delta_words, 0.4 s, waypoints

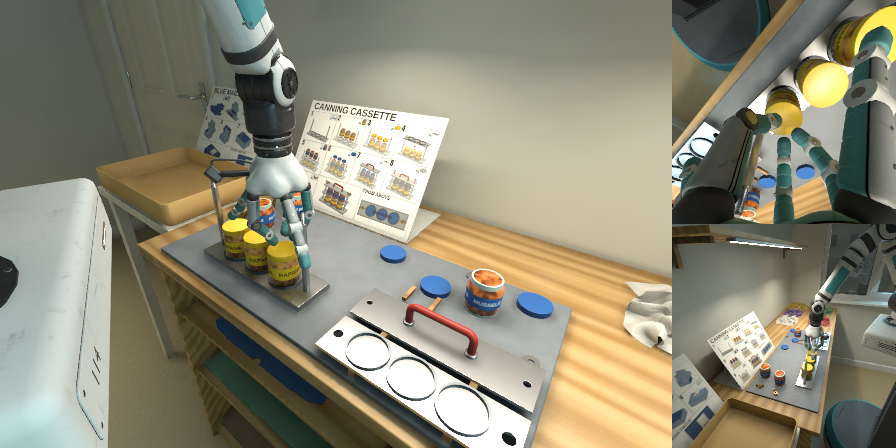R -98 309 522, 0 100 0, 73 0 68, 20, tips 0 -18 147, 109 -35 133, 10 14 147, -11 16 147, -113 -36 129. Base. Camera 1252, 0 48 88, 100 1 0

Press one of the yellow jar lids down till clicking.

R down 7 near 1 close 6t500502500i504499496m498498500r502497500l500499500
